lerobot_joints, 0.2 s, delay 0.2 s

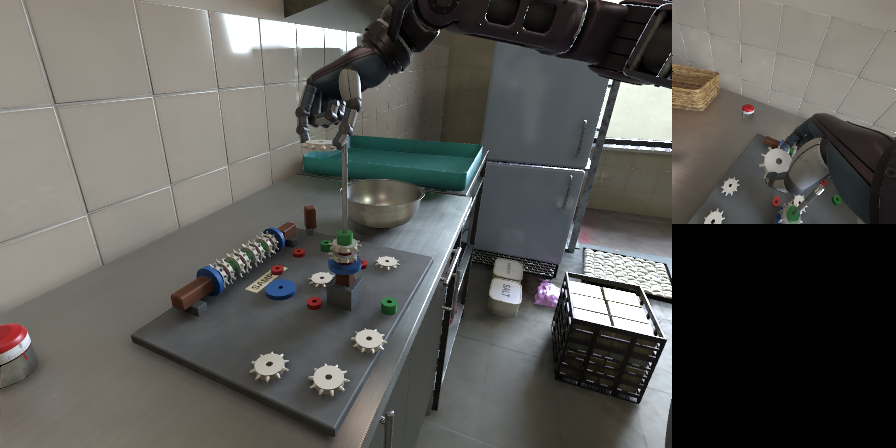R joints 100 66 -86 116 95 -55 46, 474 -140 288, -11 45 -89, 97 26 0, 19, tips 13 18 104, 13 61 105, 5 37 55, -8 35 49, -18 34 44. Torso joints 764. Base. Camera 156 186 372, 62 -68 -40, -74 -67 -1
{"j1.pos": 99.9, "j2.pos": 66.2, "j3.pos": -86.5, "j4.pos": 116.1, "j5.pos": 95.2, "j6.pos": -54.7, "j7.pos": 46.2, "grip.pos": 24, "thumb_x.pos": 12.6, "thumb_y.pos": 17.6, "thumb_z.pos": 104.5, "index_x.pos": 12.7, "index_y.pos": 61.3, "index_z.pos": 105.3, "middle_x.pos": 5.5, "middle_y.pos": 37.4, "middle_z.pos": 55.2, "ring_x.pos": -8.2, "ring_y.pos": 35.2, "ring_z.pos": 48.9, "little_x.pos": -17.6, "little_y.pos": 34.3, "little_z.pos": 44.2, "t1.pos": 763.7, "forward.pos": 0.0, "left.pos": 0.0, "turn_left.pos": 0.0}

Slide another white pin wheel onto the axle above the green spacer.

{"j1.pos": 102.5, "j2.pos": 69.9, "j3.pos": -88.0, "j4.pos": 107.6, "j5.pos": 104.6, "j6.pos": -57.3, "j7.pos": 31.7, "grip.pos": 5, "thumb_x.pos": 12.5, "thumb_y.pos": 25.0, "thumb_z.pos": 103.5, "index_x.pos": 13.3, "index_y.pos": 54.2, "index_z.pos": 104.5, "middle_x.pos": 5.5, "middle_y.pos": 37.4, "middle_z.pos": 55.1, "ring_x.pos": -8.2, "ring_y.pos": 35.3, "ring_z.pos": 48.8, "little_x.pos": -17.3, "little_y.pos": 34.3, "little_z.pos": 44.1, "t1.pos": 762.1, "forward.pos": 0.0, "left.pos": -0.2, "turn_left.pos": 0.0}
